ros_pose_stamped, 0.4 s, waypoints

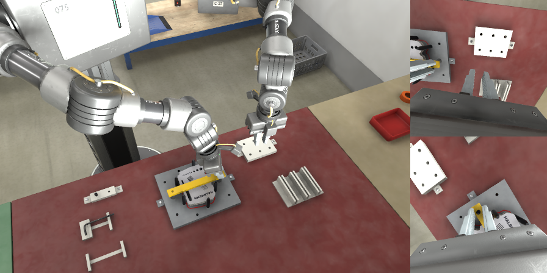R 560 128 71, 18 25 -95, 80 -60 0, 18. L 582 276 141, 0 0 -100, 41 91 0, 18. Camera 914 -244 911, -47 40 -79, 63 78 2
right_pose: {position: {x: 0.5596, y: 0.1276, z: 0.0715}, orientation: {x: -0.882, y: -0.444, z: -0.138, w: 0.071}}
right_gripper: {position: 0.0184}
left_pose: {position: {x: 0.5817, y: 0.2756, z: 0.1412}, orientation: {x: 0.210, y: 0.978, z: 0.001, w: 0.000}}
left_gripper: {position: 0.0183}

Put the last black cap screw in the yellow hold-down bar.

right_pose: {position: {x: 0.5595, y: 0.1271, z: 0.0819}, orientation: {x: -0.882, y: -0.444, z: -0.138, w: 0.071}}
left_pose: {position: {x: 0.5816, y: 0.2756, z: 0.1412}, orientation: {x: 0.210, y: 0.978, z: 0.001, w: 0.000}}
